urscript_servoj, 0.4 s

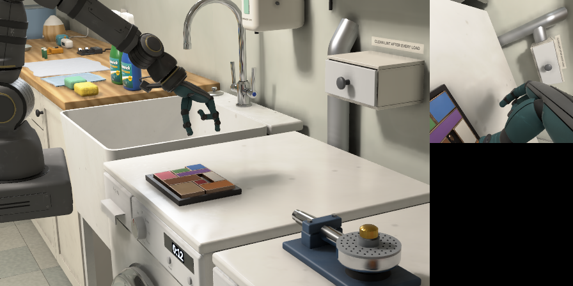R joints 13 2 11 127 134 -14 -158, 482 -49 971, 6 -37 -93, 99 17 0, 36, tips 13 6 105, 13 73 105, 5 37 62. Torso joints 537. Base. Camera 127 -1579 1373, 23 93 -27, 97 -25 -4
servoj([0.2236, 0.0412, 0.1918, 2.2079, 2.3361, -0.2472, -2.7561])
rq_move(140)
set_thumb([0.013, 0.006, 0.105])
set_index([0.013, 0.073, 0.105])
set_middle([0.005, 0.037, 0.062])
set_torso([0.537])
set_base([0.000, 0.000, 0.0000])

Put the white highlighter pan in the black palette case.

servoj([0.2233, 0.0239, 0.2045, 2.2034, 2.3908, -0.2702, -2.8005])
rq_move(139)
set_middle([0.005, 0.037, 0.061])
set_base([0.000, 0.000, 0.0002])
